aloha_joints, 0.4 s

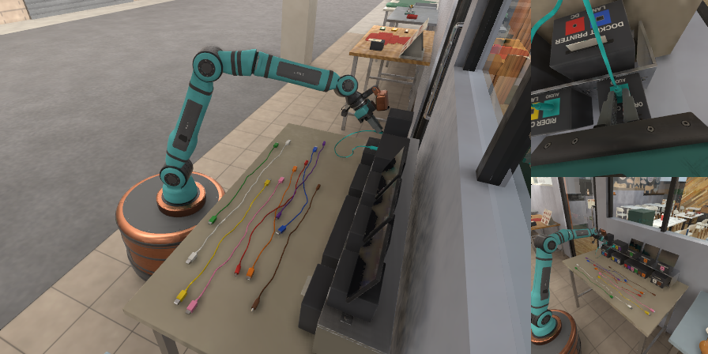R joints -7 17 84 -24 35 33, 986 54 174, 72 -15 -68, 21 98 0, 11. Camera 773 -1183 783, -16 79 -60, 98 22 1
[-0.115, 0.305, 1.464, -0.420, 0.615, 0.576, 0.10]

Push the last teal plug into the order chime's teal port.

[-0.115, 0.306, 1.469, -0.439, 0.596, 0.592, 0.00]
